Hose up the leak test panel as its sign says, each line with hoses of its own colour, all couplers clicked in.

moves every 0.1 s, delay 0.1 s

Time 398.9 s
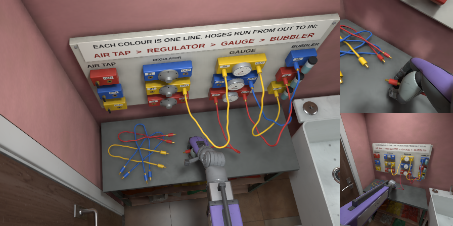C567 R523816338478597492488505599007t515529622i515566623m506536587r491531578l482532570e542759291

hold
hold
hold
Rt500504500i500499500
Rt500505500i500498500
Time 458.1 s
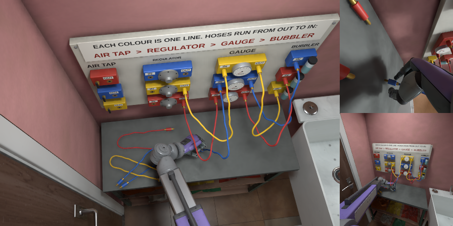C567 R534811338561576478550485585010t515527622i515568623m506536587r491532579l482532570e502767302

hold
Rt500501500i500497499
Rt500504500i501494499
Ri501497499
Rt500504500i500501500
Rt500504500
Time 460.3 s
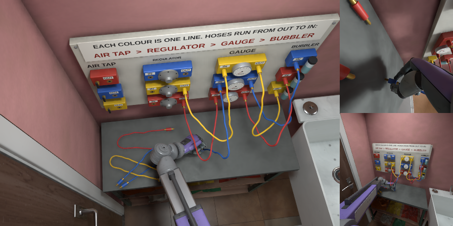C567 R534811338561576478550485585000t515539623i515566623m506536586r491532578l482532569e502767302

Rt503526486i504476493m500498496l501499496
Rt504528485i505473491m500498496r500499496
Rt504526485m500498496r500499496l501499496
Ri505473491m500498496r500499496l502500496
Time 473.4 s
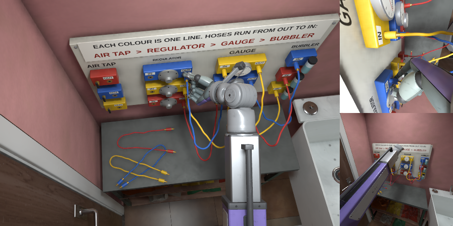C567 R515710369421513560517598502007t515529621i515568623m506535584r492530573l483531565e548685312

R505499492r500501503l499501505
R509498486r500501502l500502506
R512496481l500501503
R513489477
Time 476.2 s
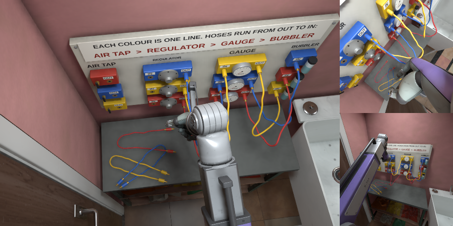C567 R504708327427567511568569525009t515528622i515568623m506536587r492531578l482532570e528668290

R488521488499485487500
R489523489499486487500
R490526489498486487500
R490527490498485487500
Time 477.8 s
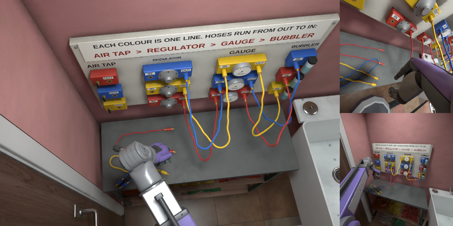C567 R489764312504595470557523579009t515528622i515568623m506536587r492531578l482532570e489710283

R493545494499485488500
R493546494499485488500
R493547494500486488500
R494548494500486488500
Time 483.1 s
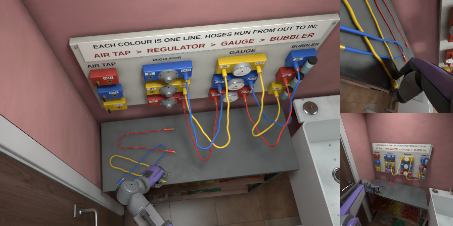C567 R491817308547587484525504597007t515530622i515567623m506536587r492531578l482532570e480763270

hold
Ri501496500
Ri501497500
Ri501496500
Ri501494499
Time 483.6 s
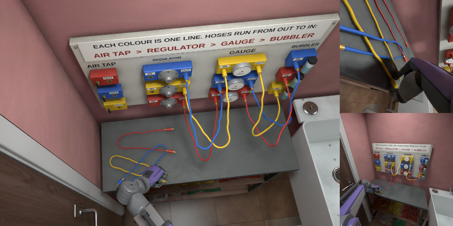C567 R491817308547587484525504597007t515530622i515567623m506536587r492531578l482532570e480763270

hold
hold
Ri501496500
Ri501497500
Ri501496500
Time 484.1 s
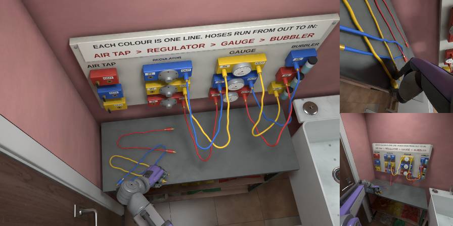C567 R491817308547587484525504597007t515530622i515567623m506536587r492531578l482532570e480763270

Ri501494499
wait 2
Ri501496500
Ri501497500
Ri501496500
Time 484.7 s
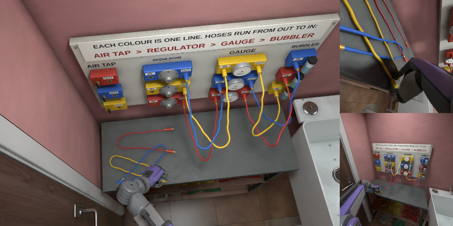C567 R491817308547587484525504597007t515530622i515567623m506536587r492531578l482532570e480763270

Ri501494499
hold
hold
Ri501496500
Ri501497500
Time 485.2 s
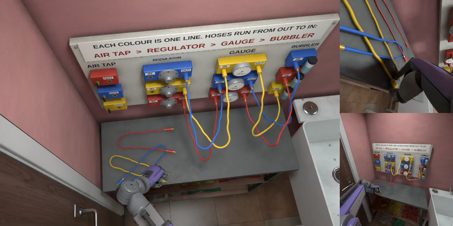C567 R491817308547587484525504597007t515530622i515567623m506536587r492531578l482532570e480763270

Ri501496500
Ri501494499
hold
hold
Ri501496500
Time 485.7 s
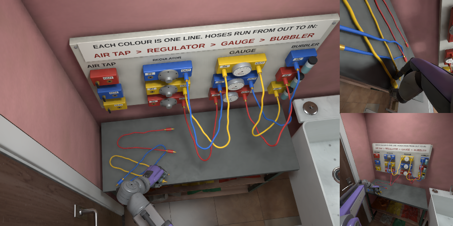C567 R491817308547587484525504597007t515530622i515567623m506536587r492531578l482532570e480763270

Ri501497500
Ri501496500
Ri501494499
hold
R501503499
R501501499i501496500
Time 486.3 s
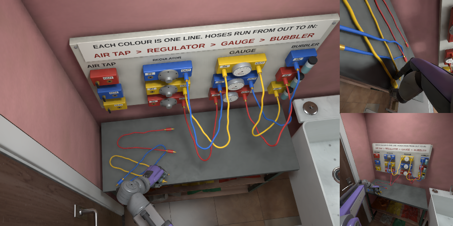C567 R491817308547587484525504597007t515530622i515567623m506536587r492531578l482532570e480763270

R501498499i501497500
R501493499i501496500
R501485499i500496500
R501479500i500495499
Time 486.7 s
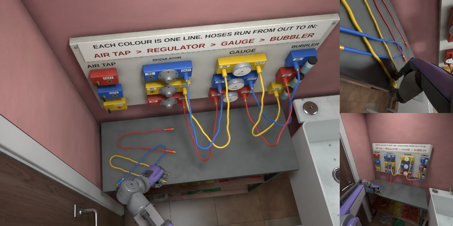C567 R491815307547587483525505597005t515530622i516564623m506536587r492531578l482532570e480762270

R501477500i500495499
R501481500
Ri500498500
R501497500i500498500
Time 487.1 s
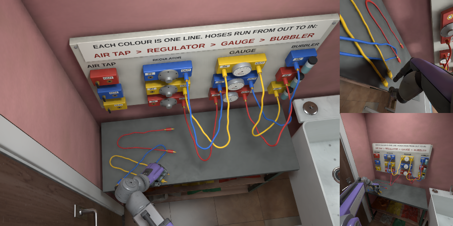C567 R491807307547587483525505597003t515529622i516559622m506536587r492531578l482532570e480755270

Ri500497500
Ri501496499
Ri501496499
Rt501508498i501495499r500500499
Rt502518494i502486495m500499496r500499496l501500497
Rt500503500i500501500m500501500r500500499l500500501
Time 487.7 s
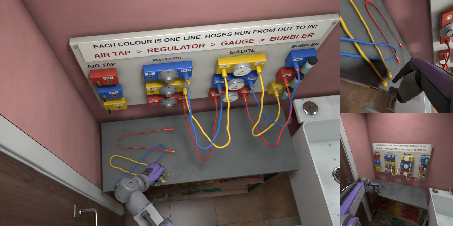C567 R491807308547587483525505597000t515531622i517553620m506536587r492531578l482532570e480754270

R501499499t499500502i499509503m500500501
R496498497t499497501i498513503r500501501
R490498495t500494500i498512502m500500501
R487498494t500491500i498511501
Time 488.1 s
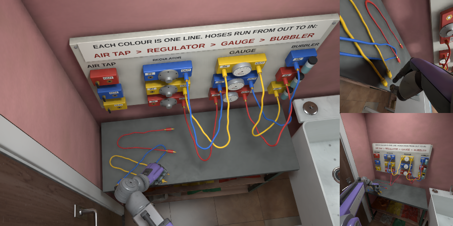C567 R491807307547587483525505597000t515536622i517558621m506536587r492531578l482532570e480754269

R489498495t500489500i499510501
R493498497
hold
R501499499
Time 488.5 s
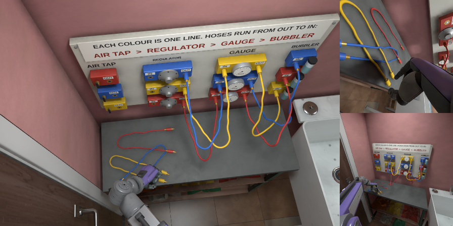C567 R486806305547587483525505597013t515525622i515570623m506536587r492532578l482532571e475754268

hold
hold
R504507506500499501500t500504501i500497500
R507515510t500504499i500493499m500500499l501501500
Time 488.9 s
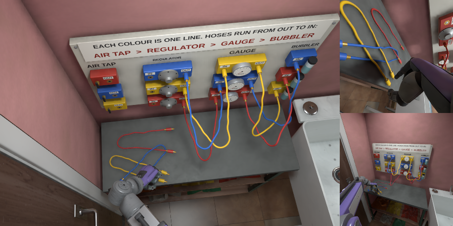C567 R486806305547587483525505597015t515523622i515571623m506536587r492532578l482532571e475754268

R510521510500499501500t501511497i502485497m500499497r500499497l501500498
R511522505t500502500i500499500m501500500r500499500l500501500
R511519501t500505499i500496499m500500499r500499499l501500500
R508514499t501512496i502489497m500499497r500499496l501500497
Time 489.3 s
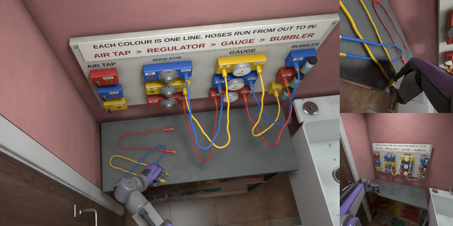C567 R490815309546587484524505597004t515530621i516563622m507536586r492531577l482532570e478760271

R505507499t500497501i500505501m499500501r499500500l500500501
Ri499509501
Rt499493502i498510501r500501502l500501502
Ri498511501l501501501
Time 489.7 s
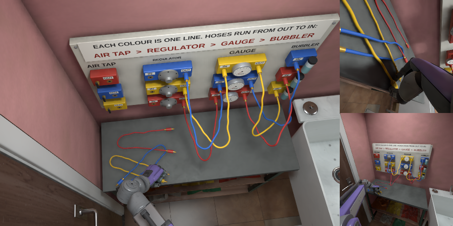C567 R491817308546587484524505597004t515529621i516560622m506536586r491531578l481532570e480762270

Rt500499500i499512501
R501500501i498513501
R498493502i498514501
R495486503i499510500
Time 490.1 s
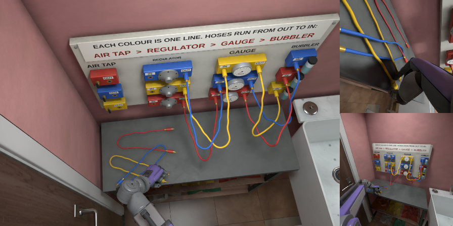C567 R491817308546587484524505597010t515527622i515569623m506536587r492532578l482533570e480762270

R493482502i500499500
R493482499i501495500
R495482493i501494500
R497485491
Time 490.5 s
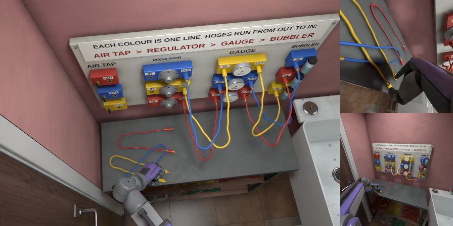C567 R488810309546587484524505597011t515527622i515570623m506536587r492532578l482533570e478757271

R500492494
hold
hold
hold
R503508501
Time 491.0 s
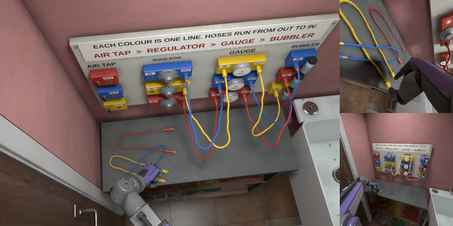C567 R487807307546587484524505597010t515527622i515568623m506536587r492532578l482533570e477754269

R505516501500499500500
R507520500
R508519499
R508515498
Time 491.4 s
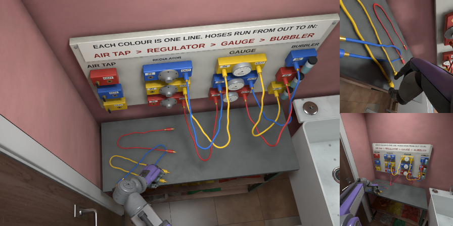C567 R489812307546587484523505597010t515527622i515568623m506536587r492532578l482533570e478759269

R507511498500500501500
R505506498
hold
hold
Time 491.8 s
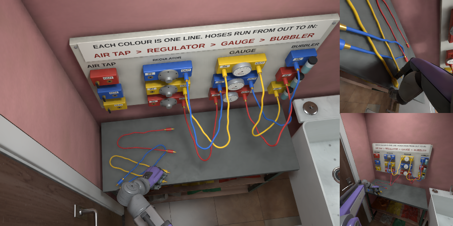C567 R491817306546588485523505597010t515527622i515568623m506536587r492532578l482533570e480762268

Rt500502500i501495499
Rt500504500i501494499
Ri501495499
Rt500504500i500498500
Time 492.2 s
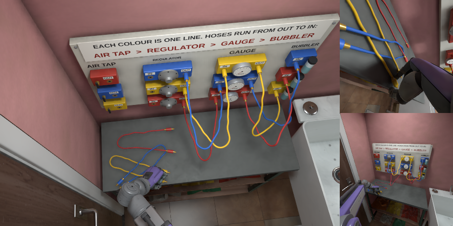C567 R491817307546588485523504597008t515529622i515567623m506536587r492532578l482533570e480762268

Rt500504500
Ri500498500
Rt500503500i501495499
Rt500503500i501494499
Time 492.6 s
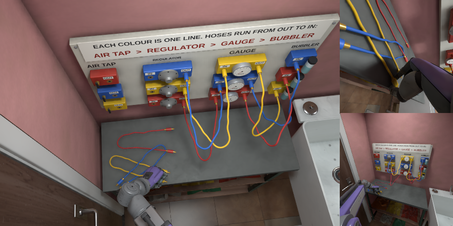C567 R491817306546588485523504597003t515534622i515567623m506536587r492532578l482533570e480762268

Rt500503500i501495499
Rt500499500i501497500
Ri500498500
Ri500497500
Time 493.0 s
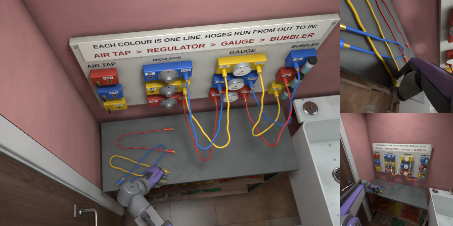C567 R491817307546588485523504597002t515534622i515567623m506536587r492532578l482533570e480762268

Rt500499500i501495499
Ri501494499
Ri501495499
Ri500497500
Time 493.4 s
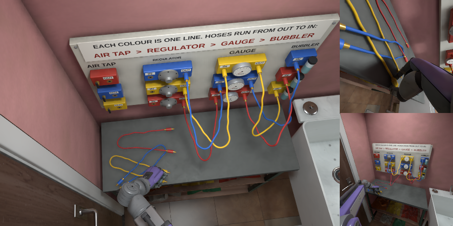C567 R491817307546588485523504597003t515533622i515567623m506536587r492532578l482533570e480762268

Ri500498500
Ri500497500
Ri501495499
Ri501494499
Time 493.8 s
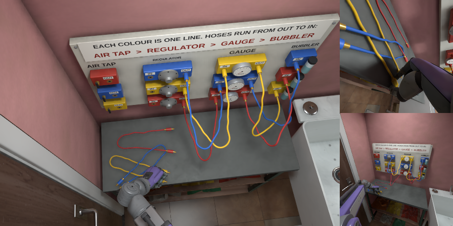C567 R491817307546588485523504597003t515533622i515567623m506536587r492532578l482533570e480762268

Ri501495499
Ri500497500
Ri500498500
Ri500497500
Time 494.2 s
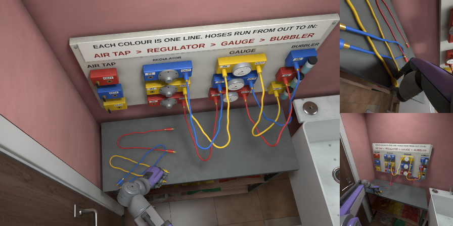C567 R491817307546588485523504597003t515533622i515567623m506536587r492532578l482533570e480762268

Ri501495499
Ri501494499
Ri501495499
Ri500497500
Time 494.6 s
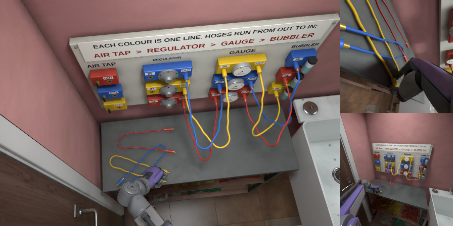C567 R491817307546588485523504597003t515533622i515567623m506536587r492532578l482533570e480762268

Ri500498500
hold
Ri501495499
Ri501494499
Ri501496499
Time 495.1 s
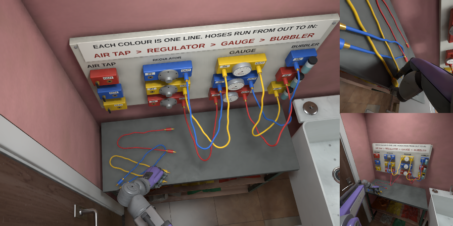C567 R491817307546588485523504597003t515533622i515567623m506536587r492532578l482533570e480762268

Ri500497500
Ri500498500
hold
Ri501496499
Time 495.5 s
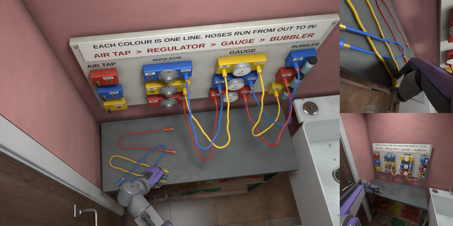C567 R491817307546588485523504597003t515533622i515567623m506536587r492532578l482533570e480762268

Ri501494499
Ri501496499
Ri500498500
hold
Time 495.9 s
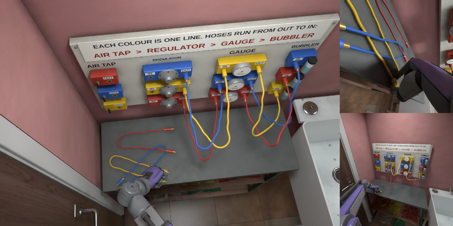C567 R491817307546588485523504597003t515533622i515567623m506536587r492532578l482533570e480762268

hold
Ri501496499
Ri501494499
Ri501496499
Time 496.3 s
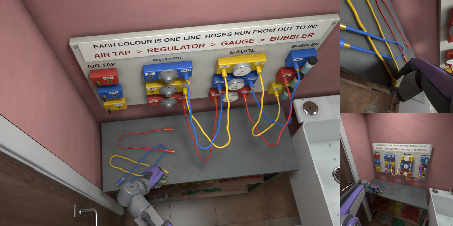C567 R491817306546588485523504597003t515533622i515567623m506536587r492532578l482533570e480762268

Ri500498500
hold
hold
Ri501496499
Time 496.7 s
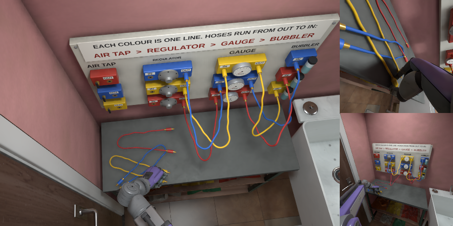C567 R491817307546588485523504597003t515533622i515567623m506536587r492532578l482533570e480762268

Ri501494499
Ri501496499
R502502499i500498500
R502500499498500499500
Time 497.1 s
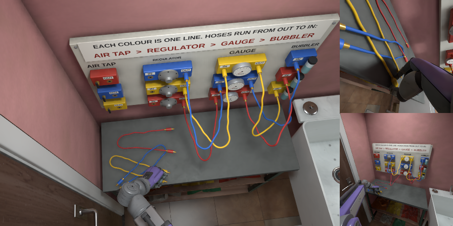C567 R491817307546588485523504597003t515533622i515567623m506536587r492532578l482533570e480762268

R501497499
R501492499499500497500i501496499
R500485500499500496500i501495499
R500480500499500495500i500498500
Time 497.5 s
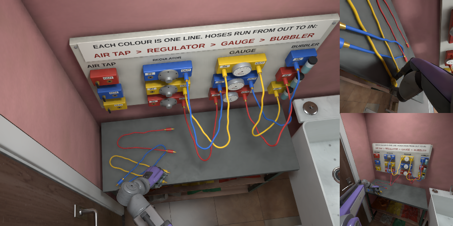C567 R491815306548586484523505597002t515533622i515564622m506536587r492532578l482533570e480761268

R500477500498500494500i499503501
R501481500499500495500i500502500
Ri500498500
Ri500499500
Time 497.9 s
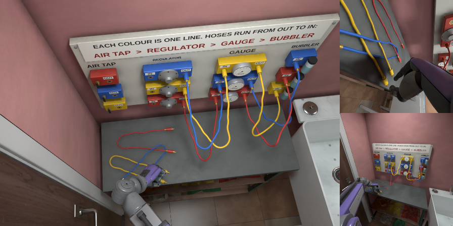C567 R491807306554582483523505597002t515533622i516564622m506536587r492532578l482533570e477756269

Ri500501500
Ri500499500
Ri501496499
Ri501495499
hold
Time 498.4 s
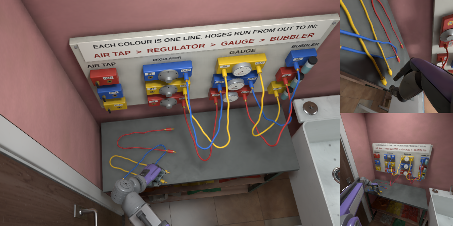C567 R491807306555582483523505597000t515533622i516561622m506536587r492532578l482533570e477756269

Ri499504501
hold
Ri499503501
Ri500497499
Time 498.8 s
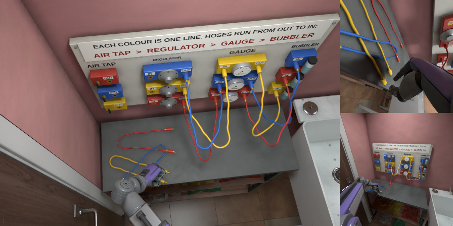C567 R491807306555582483523505597001t515533622i516563622m506536587r492532578l482533570e477756269

R499498498500500502500t500496500i500503500
R494497496501500504500t500493500i499507501
R490497494501500506500t500491500i499510501
R489497494501500507500
R491497495501500506500
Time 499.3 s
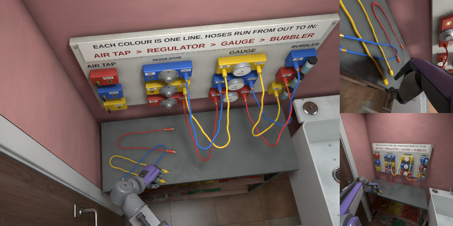C567 R488806305551585483523505597010t515527622i515568623m506536587r492532578l482533570e476754268

hold
hold
R501499500
hold
R501500500t500502500i500496500
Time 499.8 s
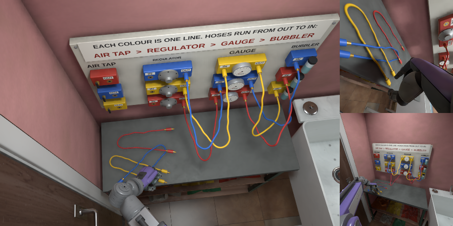C567 R486806304546587484523506597014t515524622i515571623m506536587r492532578l482533570e476753266

R503507504502502499500
R505514509503503498500t501508498i501489498m501500499r500499499l500500499
R507519510503503497500t500501500i500499500m501500500r499500500l500500501
R509520506502503497500t500501500i500501500
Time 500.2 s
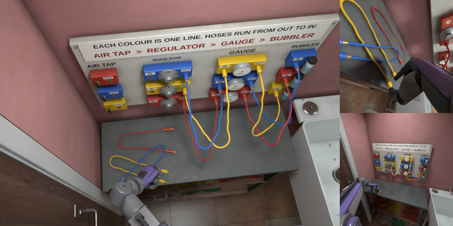C567 R487810306548587485526503597006t515528621i516563622m506536586r492531578l482533570e476756268

R510518502502502498500t500508498i501492499m500499498r500499498l501499499
R509514499t502519493i503479494m500498496r501499496l502499496
R506508499t502523491i504476492m500498496
Rt499493503i498510502m500501502r500501501l500501502
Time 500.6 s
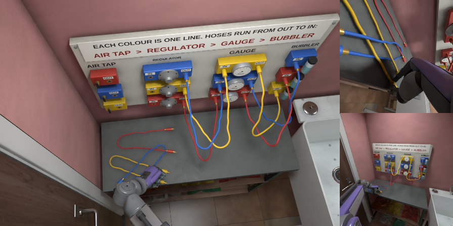C567 R490816307549586486528500596000t515535619i516557621m507535584r492531576l482531568e477763269

Rt500491504i498512502l500501502
Rt500490504i498513502l500501502
Rt500496501i499505501l500500502
Rt500500499i500499500
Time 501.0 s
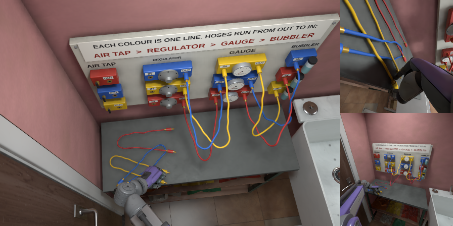C567 R490817307549586486528500596011t515527623i515569623m507536586r492532578l482532569e477764269

Rt501509499i501495500
Rt500508499i501494499
Ri501494499
Rt500499500i500498500
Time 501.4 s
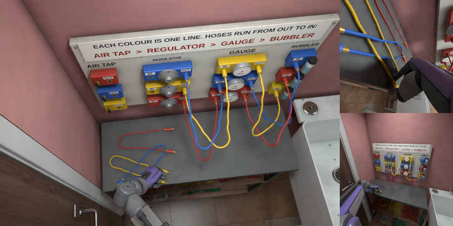C567 R490817307549586486528500596003t515532622i516564622m507536586r492532578l482532571e477764269

Rt500499500i499501501
hold
Ri500498500
Ri501495499
